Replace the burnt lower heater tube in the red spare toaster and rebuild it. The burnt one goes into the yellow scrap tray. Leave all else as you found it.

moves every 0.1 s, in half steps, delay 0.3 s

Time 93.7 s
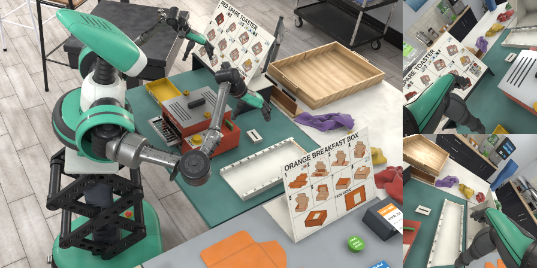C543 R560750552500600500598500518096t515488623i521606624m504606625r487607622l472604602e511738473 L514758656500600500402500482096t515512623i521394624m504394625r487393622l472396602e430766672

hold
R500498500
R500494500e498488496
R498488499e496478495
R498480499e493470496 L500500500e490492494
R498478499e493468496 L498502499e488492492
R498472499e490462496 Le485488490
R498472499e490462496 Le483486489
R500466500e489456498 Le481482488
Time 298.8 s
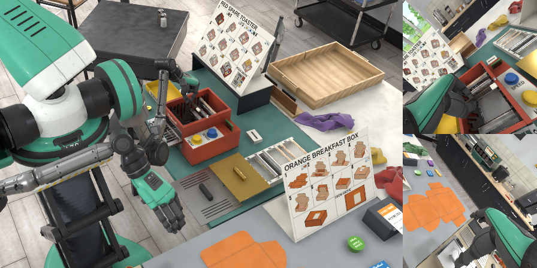C543 R490719419500600499582500442096t515488623i521606624m504606625r487607622l472604602e390688403 L506772600500600501415500447000t515464624i516444626m507455563r490457556l478458550e470779530

hold
hold
hold
L489500524500502500500
L480500549500506500500
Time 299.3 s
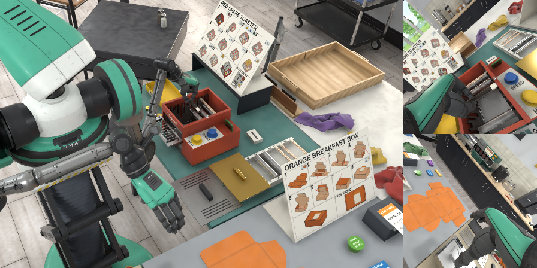C543 R490719419500600499582500442096t515488623i521606624m504606625r487607622l472604602e390688403 L506772600500600500415500447000t515464624i516444626m507455563r490457556l478458550e461781534

L472500570500508500500
L468500579500508500500
L460500593500510500500
L456498602500510500500
L453500607503512499500e472474589
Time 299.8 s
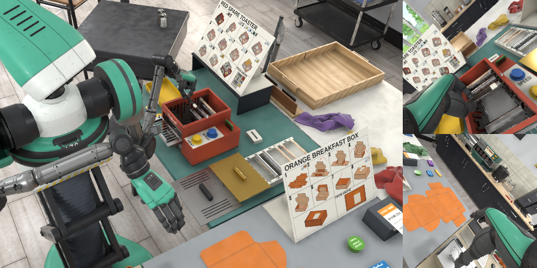C543 R490719419500600499582500442096t515488623i521606624m504606625r487607622l472604602e390688403 L503772608500600500414500449000t515464624i516444626m507455563r490457556l478458550e461780541

L454504609503512499500e451470585
L455520604502510501500e433466576
L455536600500508500500e441468559
L459560590501508498500e461474542
L464576582503508499500e480478532
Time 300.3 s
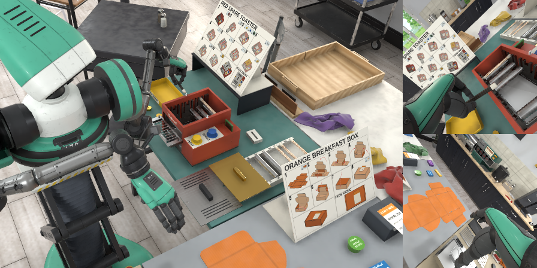C543 R490719419500600499582500442096t515488623i521606624m504606625r487607622l472604602e390688403 L492772633500600500409500458000t515464624i516444626m507455563r490457556l478458550e456775562

L468584577503508499500e482476531
L468584577503508499500e471468538
L468584577503508499500e463458547
L466584576502506501500e463444555
L470570562502506501500e475444550
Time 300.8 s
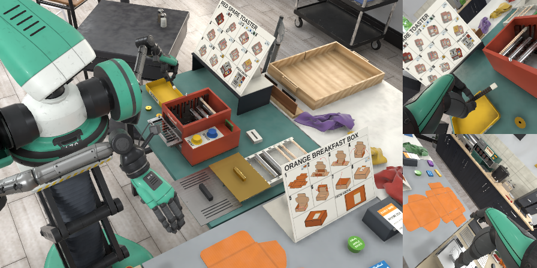C543 R490719419500600499582500442096t515488623i521606624m504606625r487607622l472604602e390688403 L483787656500600499406500466000t515464624i516444626m507455563r490457556l478458550e447767574

L475552546e489452540
L487538525e496472521
L494528510e497488508
L497518501e497498501
L497508501
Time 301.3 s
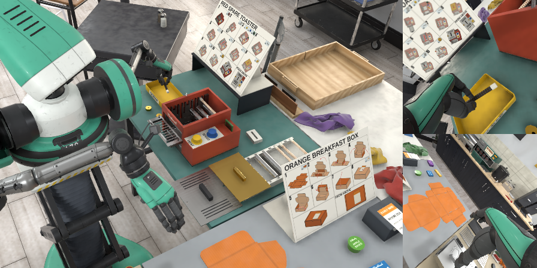C543 R489719419500600499582500442096t515488623i521606624m504606625r487607622l472604602e390688403 L476805672500600499404500472000t515464624i516444626m507455563r490457556l478458550e440754587

hold
hold
hold
L503518499
L503538499e501494506
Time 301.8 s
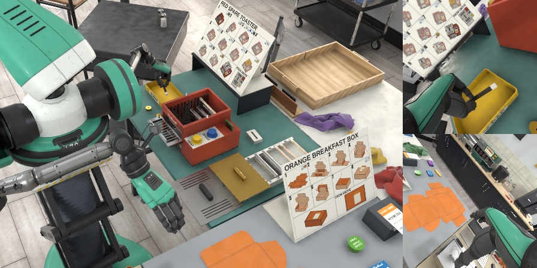C543 R490719419500600499582500442096t515488623i521606624m504606625r487607622l472604602e390688403 L475809674500600500404500472000t515464624i516444626m507455563r490457556l478458550e440752588

L506550499e504490509
L502546501e506486509
L503536502
L502528501
L503520499
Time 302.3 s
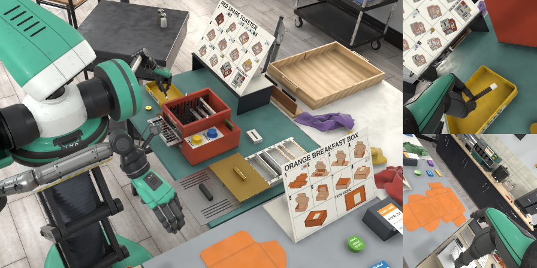C543 R490719419500600499582500442096t515488623i521606624m504606625r487607622l472604602e390688403 L476816673500600499404500472000t515464624i516444626m507455563r490457556l478458550e441751589

L500514500
L500506500
L498506499
hold
hold
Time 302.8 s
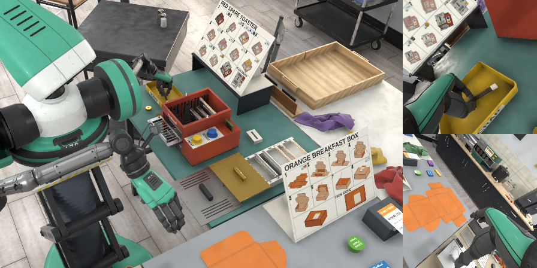C543 R490719419500600499582500442096t515488623i521606624m504606625r487607622l472604602e390688403 L477822674500600500404500472000t515464624i516445626m507455563r490457556l478458550e444749592

L500500500500500500500
hold
hold
hold
hold
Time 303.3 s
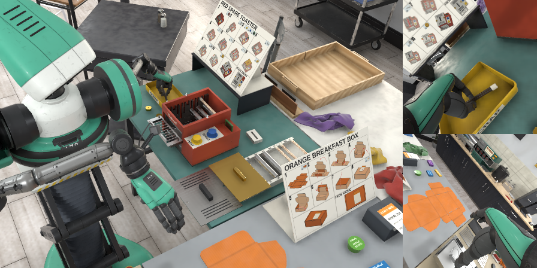C543 R490719419500600499582500442096t515488623i521606624m504606625r487607622l472604602e390688403 L477822674500600500404500472000t515464624i516444626m507455563r490457556l478458550e444749592

Lt500492498i501508498
Lt500498500i500502500
Lt500501500i500499500
Lt501501500i500498500
Lt501501499i500497499
Lt500502500
Lt500506500i499491500m500500502r500501502l500501501
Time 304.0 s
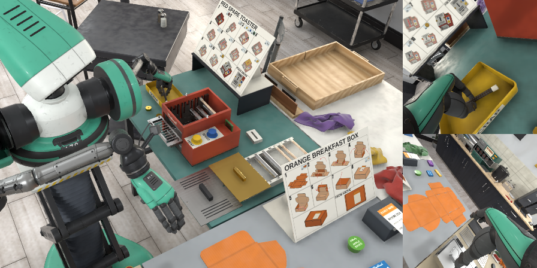C543 R490719419500600499582500442096t515488623i521606624m504606625r487607622l472604602e390688403 L477822674500600500404500472002t515466625i516444626m507455563r490457556l478458550e444749592

Lt500507500m500499504r500502506l501502505
Lt500507500i499495500m500500505r500501504l500501504
Lt500505500m500502508r500503504l501501506
Lr500501505
Lt500501500l501501504
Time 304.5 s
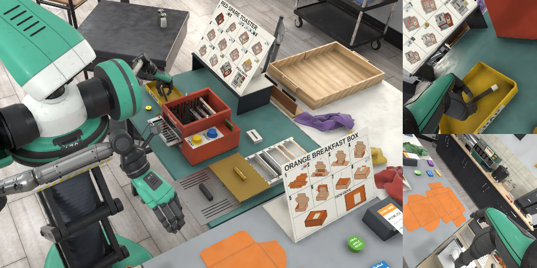C543 R490719419500600499582500442096t515488623i521606624m504606625r487607622l472604602e390688403 L477822674500600500404500472011t515471624i515436625m507455565r490458558l478459552e444749592

Lt500495499i500503499m499500502r500499503
Lt501490498i501507498m499500500r500499500l500500499
Lt501487497i502510497m500500497r500500497l500500497
Lt500503501i500497501m500500499r499500500l501500500
L500486500t499505502i499495502m500499502r500500502l500500502
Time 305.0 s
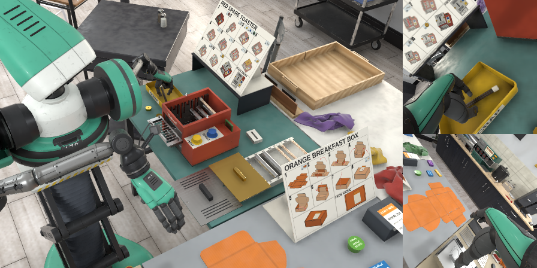C543 R490719419500600499582500442096t515488623i521606624m504606625r487607622l472604602e390688403 L477822674500600500404500472013t515474624i515435625m507457573r490460565l479461559e444749592

L500466500t500501501i500499501m500500502r500500502l500500501
L501454498t500501501i499498501m500500502r500500502l500500501
L502458497t500501500
L512468493
L523474491
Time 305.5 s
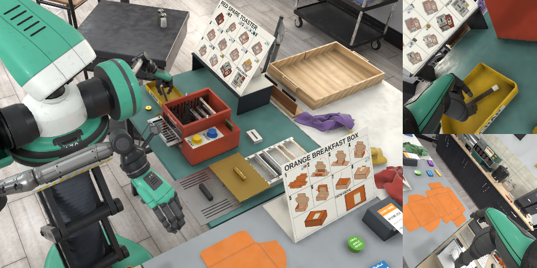C543 R490719419500600499582500442096t515488623i521606624m504606625r487607622l472604602e390688403 L477819674500600500404500472009t515470624i516437625m506457573r490460565l479461559e442750591

L550478482500498500500
L573480471500496500500
L595482459500496500500
L603482454500496500500
L606482454500494500500
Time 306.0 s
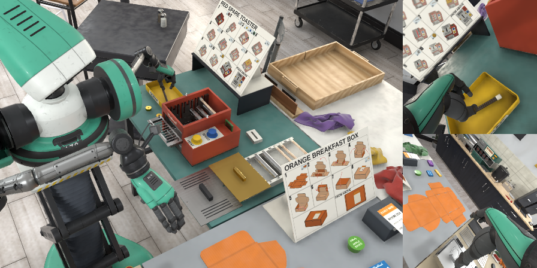C543 R490719419500600499582500442096t515488623i521606624m504606625r487607622l472604602e390688403 L481811672500600500404500471010t515471624i515436626m506457574r490460566l479461559e439753587

L606482454500494500500e534524484
L607482452498494499500
L606482449498496499500
L603484447500496500500
L600484443500496500500
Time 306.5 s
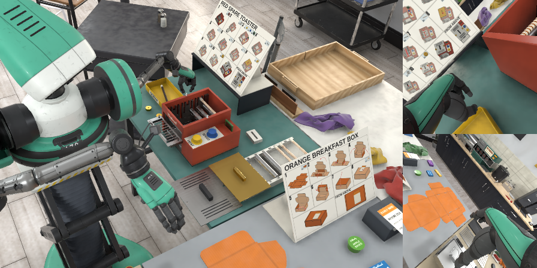C543 R490719419500600499582500442096t515488623i521606624m504606625r487607622l472604602e390688403 L506806661500600501406500467010t515471624i515436626m506457574r490460566l479461559e443760582

L599490438500494500500
L599494435500494500500
L598498432500494500500e550516477
L602500423504494500500
L596498424504494500500
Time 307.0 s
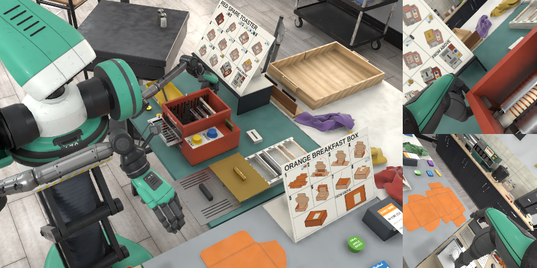C543 R490719419500600499582500442096t515488623i521606624m504606625r487607622l472604602e390688403 L532803647500600500407500463010t514471624i515436626m506457574r490460566l479461559e453764579

L592500426502494501500
L588502428500494500500
L585506426500494500500
L584508421
L584508416501496498500
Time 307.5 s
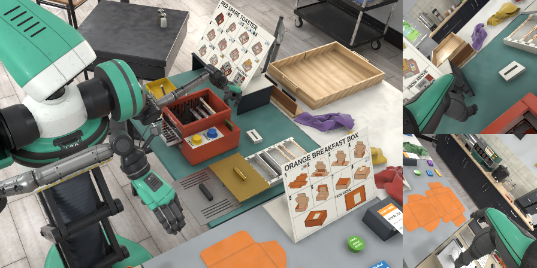C543 R490719418500600499582500442096t515488623i521606624m504606625r487607622l472604602e390688403 L557803629500600500409500458010t515471624i515436626m506457574r490460566l479461559e466766573

L583506415501494498500
L581508414500494500500
L577508414500494500500
L574508410
L573508409500496500500
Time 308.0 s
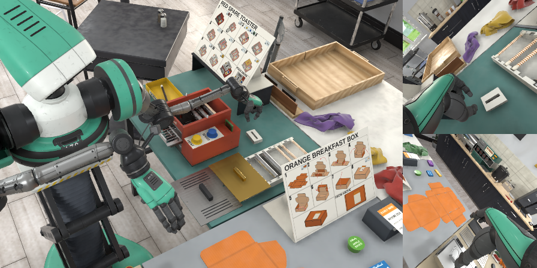C543 R490719419500600499582500442096t515488623i521606624m504606625r487607622l472604602e390688403 L578804609500600500411500454010t515471624i515436626m506457574r490460566l479461559e478767567

L571508408500494500500
L569508407
L568508408501496498500
L559506419501496498500
L548504436498496499500
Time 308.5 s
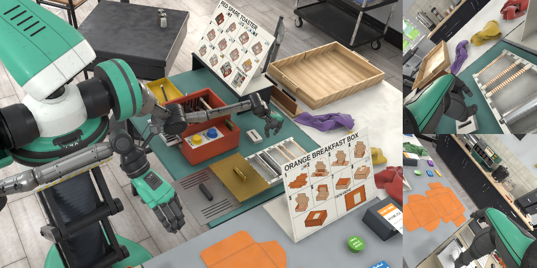C543 R490719419500600499582500442096t515488623i521606624m504606625r487607622l472604602e390688403 L597807587499600500413499450010t515471624i515436626m506457574r490460566l479461559e493764557

L530502460498498499500
hold
hold
hold
hold
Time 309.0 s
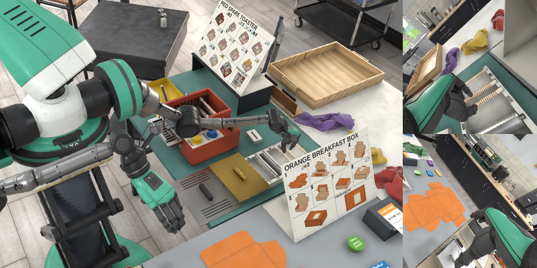C543 R490719419500600499582500442096t515488623i521606624m504606625r487607622l472604602e390688403 L610809569500600500415500447010t515471624i515436626m506457574r490460566l479461559e504757548

hold
hold
L499500497
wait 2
L500500500
hold
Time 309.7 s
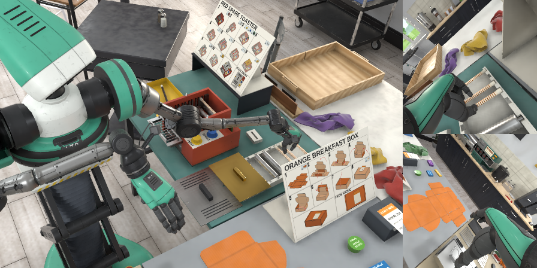C543 R490719419500600499582500442096t515488623i521606624m504606625r487607622l472604602e390688403 L610809568500600500415500447010t515471624i515436626m506457574r490460566l479461559e504757547

hold
B500502500
B500509500
B501522500
B502533500
B502539500
B502538500
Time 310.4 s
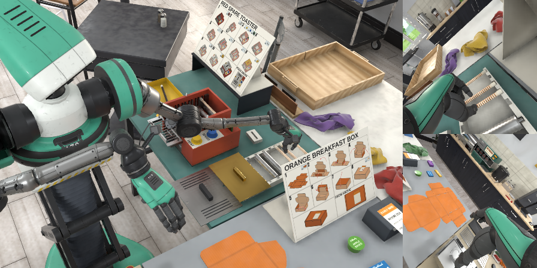C543 R490719420500600500582500442096t515488623i521606624m504606625r487607622l472604602e391688404 L611808569500600500415500447010t515471624i515436626m506457574r490460566l479461559e505757548

B501531499
B501518499
hold
hold
hold
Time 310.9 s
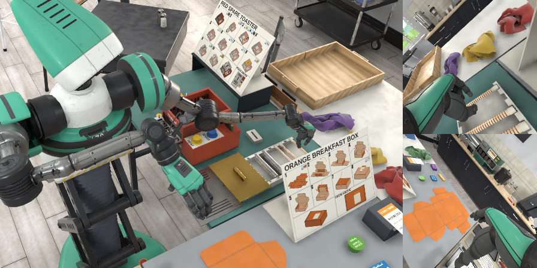C543 R508719430499600499582500442096t515488623i521606624m504606625r487607622l472604602e406688413 L628810579499600500415499447010t515471624i515436626m506457574r490460566l479461559e520757557

hold
hold
hold
hold
hold
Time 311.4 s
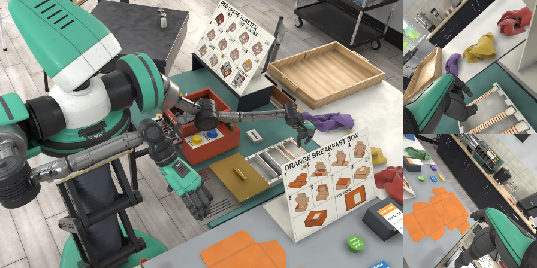C543 R506719429500600499582500442096t515488623i521606624m504606625r487607622l472604602e407688414 L627809578500600500415500447010t515471624i515436626m506457574r490460566l479461559e521757558

L501516503
L506536506
L504544505
L503532502
L500522500
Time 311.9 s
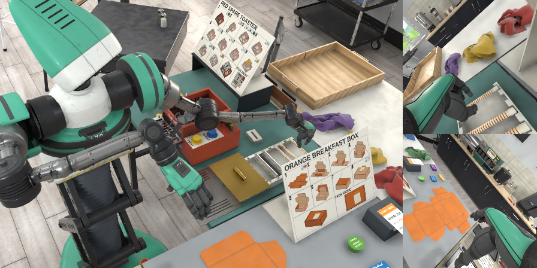C543 R506719429500600499582500442096t515488623i521606624m504606625r487607622l472604602e407688414 L627811579500600500415500447010t515471624i515436626m506457574r490460566l479461559e522757558

L500510500
L498504499
hold
Lt500497500i500504500
Lt500495500i501506500
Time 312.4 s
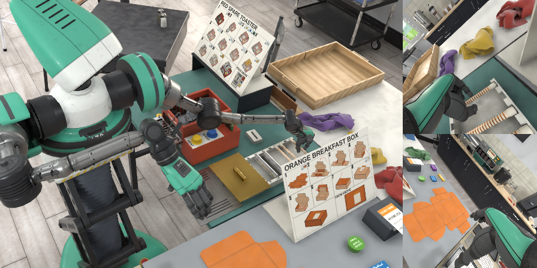C543 R506719430500600499582500442096t515488623i521606624m504606625r487607622l472604602e407688414 L628818579500600500415500447010t515471624i515436626m506457574r490460566l479461559e523755557

Li501507499
Lt500496500i501507499
Lt500496500i500504500
Lt500496500i500501500
Lt500496500
Lt500497499i501506498r500500499
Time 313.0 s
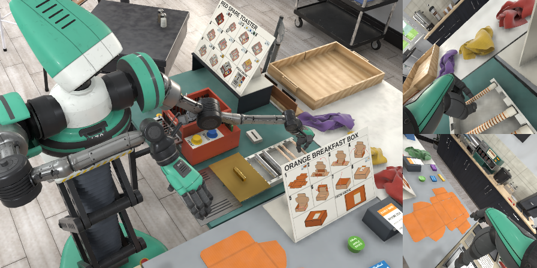C543 R506719430500600499582500442096t515488623i521606624m504606625r487607622l472604602e407688414 L628818579500600500415500447002t515466624i516441626m506457574r490460566l479461559e523755557

Lt501494498i502511497m500500498r500500497l500500498
Lt501490496i502515495m500500497
Lm500500497r500500497l501500497
Lm500500497r500500497
Li502512496m500500497r500500497l501499498
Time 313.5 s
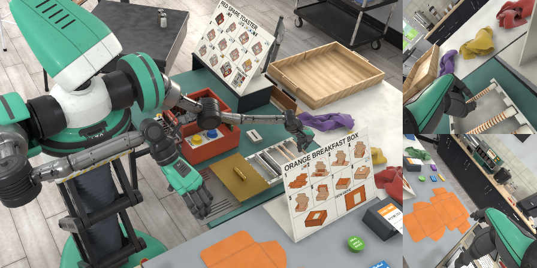C543 R506719430500600499582500442096t515488623i521606624m504606625r487607622l472604602e407688414 L628818579500600500415500447000t515464624i516442626m506457574r490460565l479461559e523755557

Lm500500497r500500497l500500498
Lm500500497r500500497l500500498
hold
L500490500m500500497r500499497l500499498
L500474500
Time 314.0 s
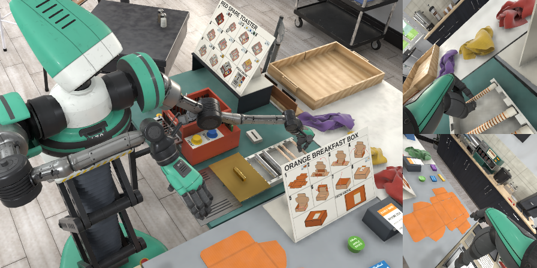C543 R506719430500600499582500442096t515488623i521606624m504606625r487607622l472604602e407688414 L628818579500600500415500447000t515463624i516443626m506456568r490460560l479460555e523755557

L500450500i502513495m500500497l500499498
L499430502
L499436502i502511496m500499498r499499499l500499499
L498464499
hold
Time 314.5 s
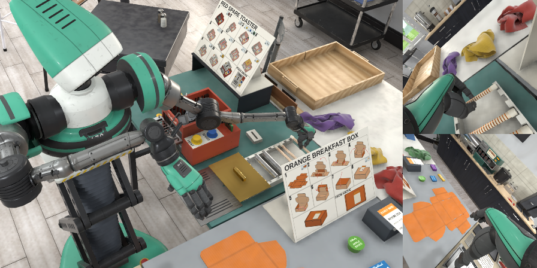C543 R506719430500600499582500442096t515488623i521606624m504606625r487607622l472604602e407688414 L628811579500600500415500447000t515464624i516444626m507456564r490459557l478459552e523756557

L500500500r500498499
hold
hold
hold
hold
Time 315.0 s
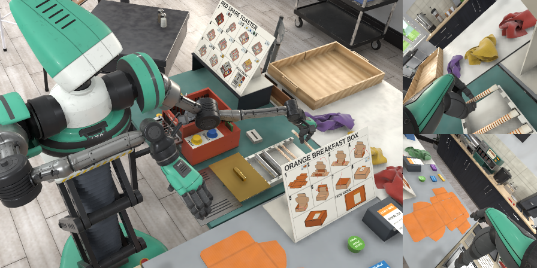C543 R506719430500600499582500442096t515488623i521606624m504606625r487607622l472604602e407688414 L628805579500600500415500447000t515465624i516445625m507455563r490457556l478458551e522756558

L501496503
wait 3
B500496500
B499485501
Lt502489496 B498470502
B498459503
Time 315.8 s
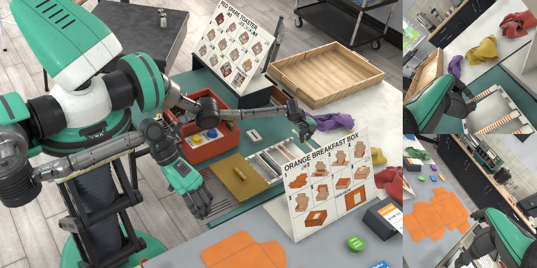C543 R506719430500600499582500442096t515488623i521606624m504606625r487607622l472604602e407688414 L628804579500600500415500447000t515465624i516445625m507455563r490457556l478458551e522756558

L490486494 B498457503
B498462502
B498475501
hold
hold
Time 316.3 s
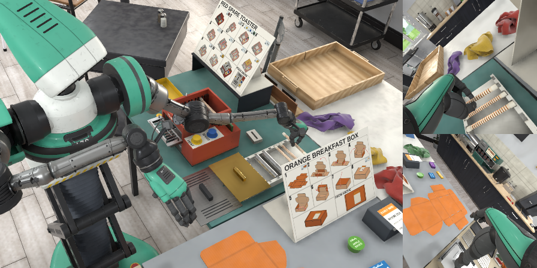C543 R494719422500600499582500443096t515488623i521606624m504606625r487607622l472604602e395688406 L615804573500600500415500447000t515465624i516445625m507455563r490457556l478458551e510756551

hold
hold
hold
hold
hold
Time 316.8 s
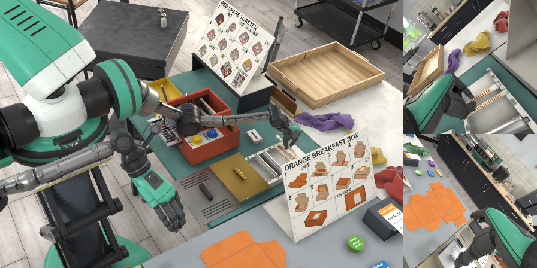C543 R491719420500600499582500443096t515488623i521606624m504606625r487607622l472604602e390688403 L611806571500600500416499446000t515465624i516445625m507455563r490457556l478458551e504756548

hold
L487494513
L467482526
L443468544
L427460555498500499500
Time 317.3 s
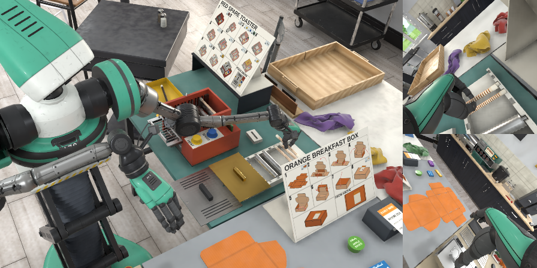C543 R489719419500600499582500443096t515488623i521606624m504606625r487607622l472604602e390688403 L610805570500600500415500447000t515465624i516445625m507455563r490457556l478458551e504756548

L418456566
L415456567
L411452562
L406450554499500502500
L403446547
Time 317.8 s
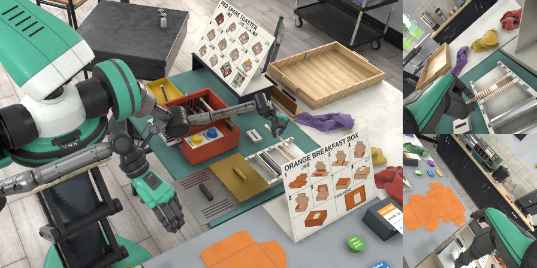C543 R489719419500600499582500443096t515488623i521606624m504606625r487607622l472604602e390688403 L596797581501600500415501447000t515465624i516445625m507455563r490457556l478458551e492764555

L403446545
L400448541499500502500
L398456537497500501500
L392468528
L386480522
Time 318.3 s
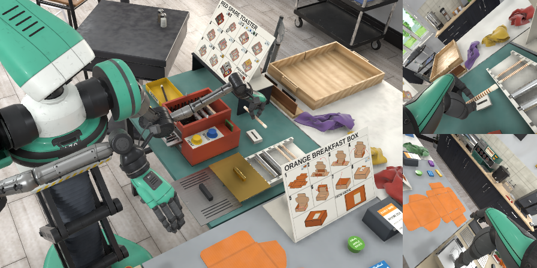C543 R489719420500600499582500443096t515488623i521606624m504606625r487607622l472604602e390688403 L573784595501600499416501446000t515465624i516445625m507455563r490457556l478458551e477770560

L382488517
L382492515
L381494507497500501500
L382496498
L384496492
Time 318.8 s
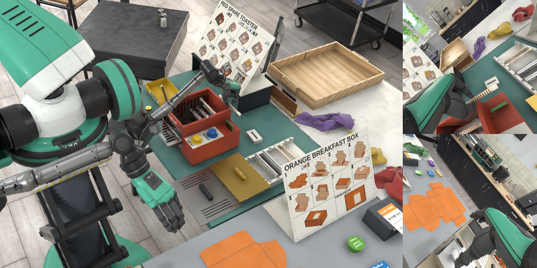C543 R489719420500600499582500443096t515488623i521606624m504606625r487607622l472604602e390688403 L545777602502600499416501446000t515465624i516445625m507455563r490457556l478458551e460775560

L387496487497502501500t503488497e448514441
L404498486e485518426
L427502484e510516428
L462502490e513508458
L486502496
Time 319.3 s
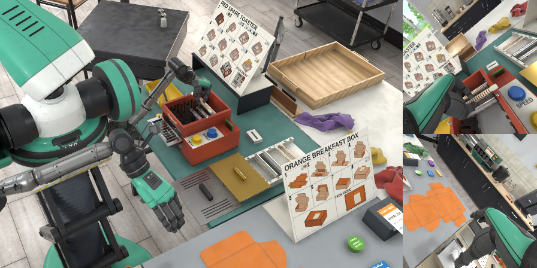C543 R489719420500600499582500443096t515488623i521606624m504606625r487607622l472604602e390688403 L516775602502600498416501446000t516465624i516445625m507455563r490457556l478458551e441778551

hold
L500502500499500502500
hold
L502508501497502498500e510502492
L503520507492504495500e526506481
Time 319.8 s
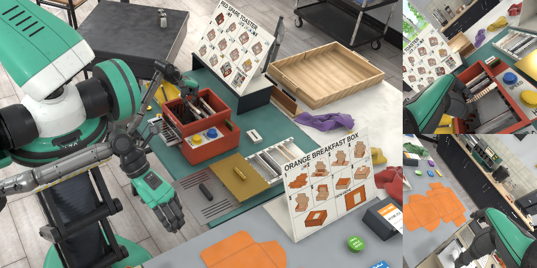C543 R490719420500600499582500443096t515488623i521606624m504606625r487607622l472604602e390688403 L506775600502600497415500447000t517465624i516444625m507455563r490457556l478458551e442781541

L505528508490504494500e533506474
L502530504e524504473
L501524503e517502477
L497514505t500488496e515502484
L497508505502500501500e516502486
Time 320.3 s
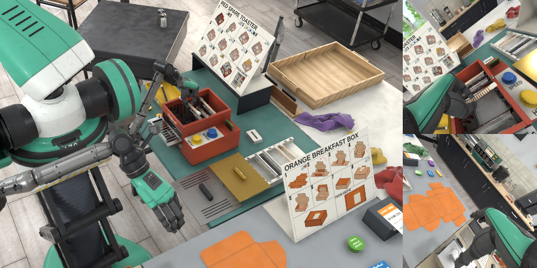C543 R489719419500600499582500443096t515488623i521606624m504606625r487607622l472604602e390688403 L507779600505600493414500448000t517465624i516444625m507455563r490457556l478458551e446781538

L498510503505500503500e514500483
L501516498508500505500e508502477
L501516498510500506500e506500473
L500520496510502506500e505500470
L502520497511500505500e503498469
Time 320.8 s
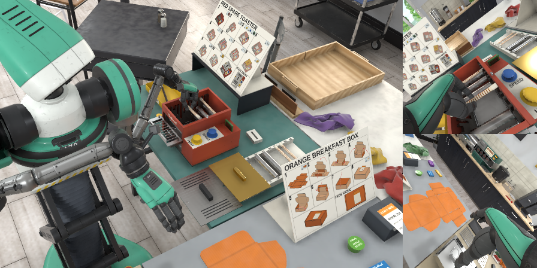C543 R489719420500600499582500443096t515488623i521606624m504606625r487607622l472604602e390688403 L507783601504600493414500449000t516465624i516444625m507455563r490457556l478458551e450782533

L502524497508500505500e505500470
L501524498e510498473
L500528500502500501500e516498472
L500530500e523496467
L500524500e524496473
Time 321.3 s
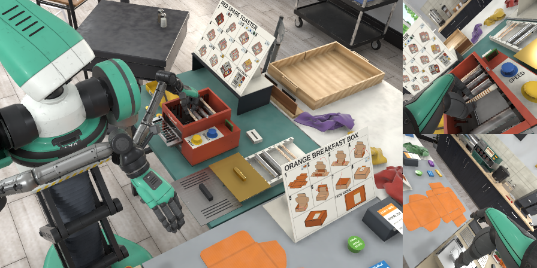C543 R489719420500600499582500443096t515488623i521606624m504606625r487607622l472604602e390688403 L507788601499600502414500449000t515464624i516444626m507455563r490457556l478458551e452782526

L500512500
hold
L500500500
hold
hold
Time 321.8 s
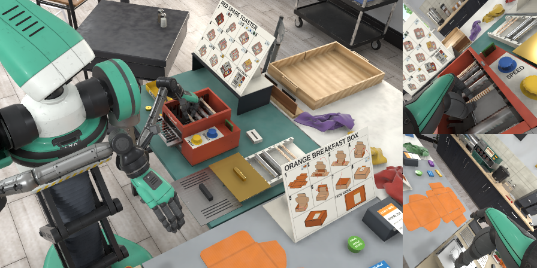C543 R489719420500600499582500443096t515488623i521606624m504606625r487607622l472604602e390688403 L507794601498600502414500449000t516464624i516444626m507455563r490457556l478458551e456781520

hold
L499500497
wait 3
L498520499e512496484
L498542499e522492469
L500554500e530490464
